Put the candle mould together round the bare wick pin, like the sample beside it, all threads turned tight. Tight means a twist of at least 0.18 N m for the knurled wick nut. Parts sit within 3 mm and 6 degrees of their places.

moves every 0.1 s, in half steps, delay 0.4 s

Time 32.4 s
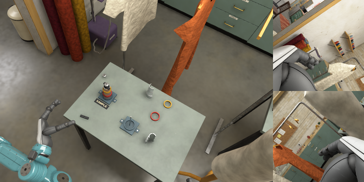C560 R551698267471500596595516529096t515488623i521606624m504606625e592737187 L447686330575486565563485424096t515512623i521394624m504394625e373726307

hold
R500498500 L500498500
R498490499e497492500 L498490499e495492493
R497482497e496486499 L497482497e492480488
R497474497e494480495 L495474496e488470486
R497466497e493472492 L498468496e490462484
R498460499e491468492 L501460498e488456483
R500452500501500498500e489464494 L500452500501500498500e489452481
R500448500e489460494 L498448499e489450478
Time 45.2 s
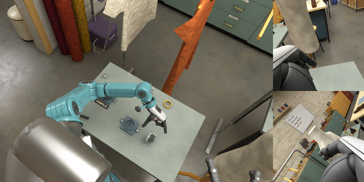C560 R566623270521500598597515479096t515488623i521606624m504606625e548669178 L544756340488588455404500527071t515512623i515395624m506457575e459733380

L496528505500466500500t500496500i500505500
L496526502500464500500t500482500i501520499m500500497
L497526497500464500500t500498500i500499500m501500500
L498528496500468500500t500490500i500505500m500500499
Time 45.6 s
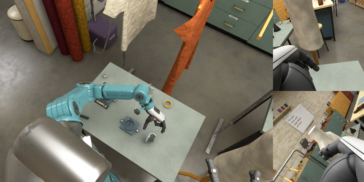C560 R566623270521500598597515479096t515488623i521606624m504606625e548669178 L544761341494588454401500513050t515500625i515412625m506456574e453735378

L498528496500476500500t500506499i499489500m500500502
L500524497500486500500
L500514497500494500500m500500501
hold
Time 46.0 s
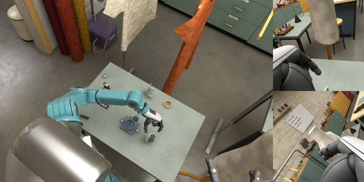C560 R566623270521500598597515479096t515488623i521606624m504606625e548669178 L544767341506588453401500487036t515489625i516420626m506456573e446740372

hold
L501502498t500498500i500501500
L503516497t500493500i500505500
L501530496
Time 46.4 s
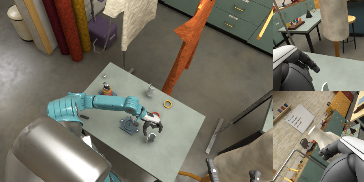C560 R566623270521500598597515479096t515488623i521606624m504606625e548669178 L544771340510588454402500478044t515494624i515413625m506456574e445742369

L501538496i500505500
L502540494502500501500t500496500i500504500m500500499
L502538494t501486499i502515499m500500497
L501532496t500498500i500504500m500500499
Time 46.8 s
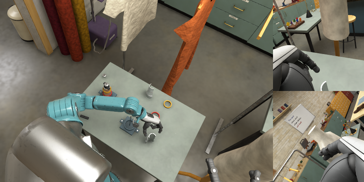C560 R566623270521500598597515479096t515488623i521606624m504606625e548669178 L544774340510588454402500478038t515489624i515417625m506456574e444743368

L500520497t500503500i500497500m500500501
hold
hold
hold
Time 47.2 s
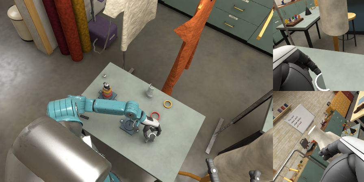C560 R566623270521500598597515479096t515488623i521606624m504606625e548669178 L545782338510589455402499478023t516480624i516427625m506456572e444744366

Lt500497500i500503500
Lt500491500i500509500
Lt500488500i500512500
Lt500498500i500502500
Lt501490498i501510498m500500498
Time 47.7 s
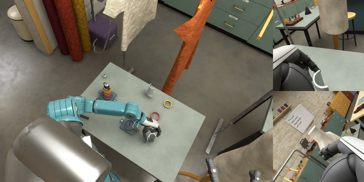C560 R566623270521500598597515479096t515488623i521606624m504606625e548669178 L545783338510589455402500478033t515487624i515420625m506456574e444744365

Lt501480495i502519495m500500497
L500498500t502472492i503527492
L500486500500502500500m500500497
L500472500500506500500t503472492i504527491m500500497
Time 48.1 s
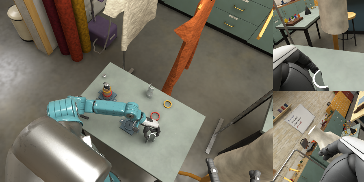C560 R566623270521500598597515479096t515488623i521606624m504606625e548669178 L545783338510589455402500478023t515479624i515427625m506456574e444744365

L499468504500516500500m500500497
L497472507500524500500m500500497
L492478509500530500500m500500497
L490482512500536500500
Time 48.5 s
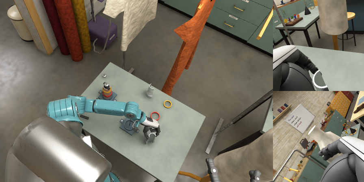C560 R566623270521500598597515479096t515488623i521606624m504606625e548669178 L544780338509589455402500480019t515477624i515430625m506456570e445744367

L489484514500538500500t503472491m500500497
L489488514500538500500
L490492512500538500500
L491494511502538501500m500499498
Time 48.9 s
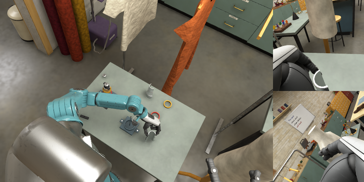C560 R566623270521500598597515479096t515488623i521606624m504606625e548669178 L543775340499589454400500502019t515477624i515430625m506456567e448738375

L491494511502538501500
L491494511500538500500
L490496510501538498500
L490496510501538498500
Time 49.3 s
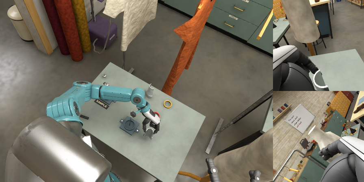C560 R566623270521500598597515479096t515488623i521606624m504606625e548669178 L540773343486589457405499530019t515477624i515429625m506456564e453733380

L491496508500540500500
L492496509500538500500
L491496508502538501500
L491496508502538501500
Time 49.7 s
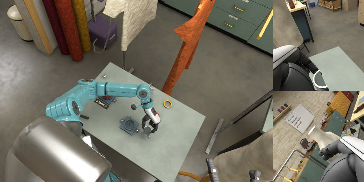C560 R566623270521500598597515479096t515488623i521606624m504606625e548669178 L537773346475589463417500556020t515477624i515429625m506455563e460731381

L491498508501538498500
L490498510501538498500
L488498508500538500500
L489498507500538500500
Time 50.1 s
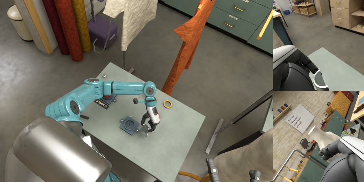C560 R566623270521500598597515479096t515488623i521606624m504606625e548669178 L535772348465589472436499577020t515477624i515429625m506455563e468729381

L489498507500538500500
L489498507501538498500
L488500508501536498500
L488500508500534500500
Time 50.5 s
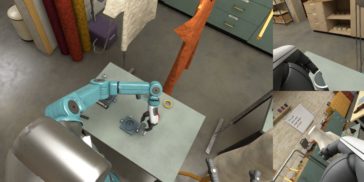C560 R566623270521500598597515479096t515488623i521606624m504606625e548669178 L532772350459590483461500592020t515477624i515429625m506455563e475727379

L489500507500534500500e524480502
L489500507500534500500e522474508
L488500508503532500500e519476508
L488500506500530500500e516480505
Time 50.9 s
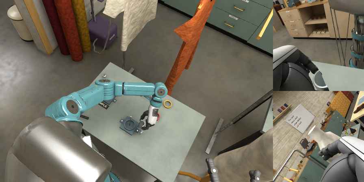C560 R566623270521500598597515479096t515488623i521606624m504606625e548669178 L530772352457590494487500599020t515477624i515429625m506455563e481725378

L488500506500528500500e513480506
L488502506500528500500e512482504
L488504506500528500500e511482506
L488504506500526500500e508482506
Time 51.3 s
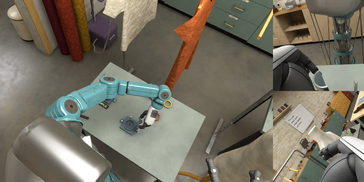C560 R566623270521500598597515479096t515488623i521606624m504606625e548669178 L527772354457590506512500599019t515477624i515429625m506455563e485720379

L487502507500524500500e508482506
L487502507500522500500e505482507
L486504504500522500500e505484507
L488504506498520499500e505484507
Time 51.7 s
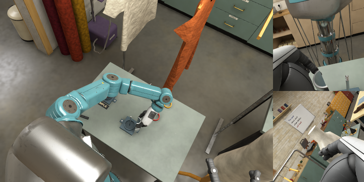C560 R566623270521500598597515479096t515488623i521606624m504606625e548669178 L525773356459590514532499595019t515477624i515429625m506455563e488716380

L487504507498518499500e499486507
L484504510500514500500e497490507
L480506512500510500500e490496510
L480506512e484498513
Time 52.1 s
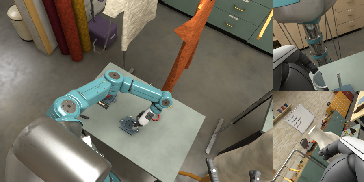C560 R566623270521500598597515479096t515488623i521606624m504606625e548669178 L522774358463591520547500588019t515477624i515429625m506455563e489713382

L487504507
hold
hold
hold
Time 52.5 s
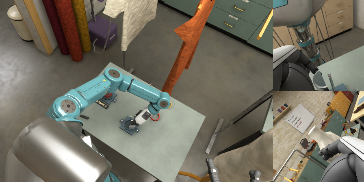C560 R566623270521500598597515479096t515488623i521606624m504606625e548669178 L518775360465591523554500584019t515477624i515429625m506455563e487711384

L497502500
L495506503501500498500
L492506504500502497500
L494508501
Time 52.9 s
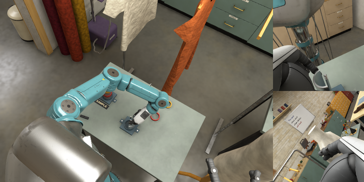C560 R566623270521500598597515479096t515488623i521606624m504606625e548669179 L517775361465591523554500584019t515477624i515429625m506455563e486711384

L497510500
L500510500
L496498505t504485495i503515495
Lt502499501i501506499
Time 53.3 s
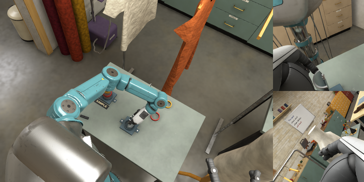C560 R566623270521500598597515479096t515488623i521606624m504606625e548669179 L516777361466591523554499584019t515477624i515429625m506455563e485712385

L492500509t502504503i500501501m500500501
Lt501509504i499497502m500500502
Lt502511504i499494502m500501504
Lm500501504
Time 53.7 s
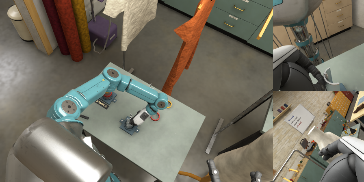C560 R566623270521500598597515479096t515488623i521606624m504606625e548669178 L517777360466591522554499584000t514456619i517445622m506455563e486712384

Lt503499501i500503500m500501504
L499496502m500500502
L503494500502498501500t502494499
L504496498503498503500t502495499i501506499m500499499
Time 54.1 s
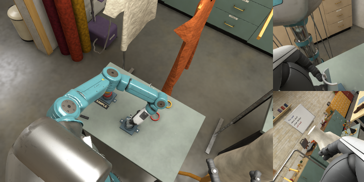C560 R566623270521500598597515479096t515488623i521606624m504606625e548669179 L517777361466591523554499584005t513467623i516438624m507456566e485712385

L504498498503498505500t501498499i501503499m500499498
L504500498503498505500t501500500i500501500m500500499
L505500497503498505500t501507501i500495500
L507498495503498505500t501508501i499493501m500500502
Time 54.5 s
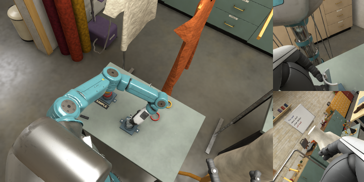C560 R566623270521500598597515479096t515488623i521606624m504606625e548669179 L517776360465591523554499584000t514464623i516441624m507456568e486712384

L508498496503498505500t500507501i499493501m500500503
L509500495502498504500t500504501
L509502495502498504500t500504501i499496501m500500502e515494491
L505500497i500497500m500500502
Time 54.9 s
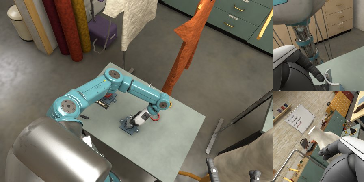C560 R566623270521500598597515479096t515488623i521606624m504606625e548669179 L518776360461589525552499585005t515468624i516439625m507456567e489712382

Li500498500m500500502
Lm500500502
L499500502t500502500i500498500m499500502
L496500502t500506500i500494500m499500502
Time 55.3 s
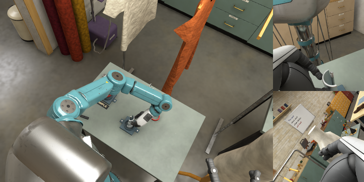C560 R566623270521500598597515479096t515488623i521606624m504606625e548669179 L520776359458587526551499586013t515473625i515433626m507456570e492712380

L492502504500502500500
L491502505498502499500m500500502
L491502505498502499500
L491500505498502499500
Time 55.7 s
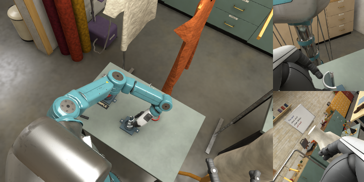C560 R566623270521500598597515479096t515488623i521606624m504606625e548669179 L519776359458587526551499586017t515475625i515431625m506456573e491712381

L491500505498504499500
L492500504
L492502504498504499500
L491502505
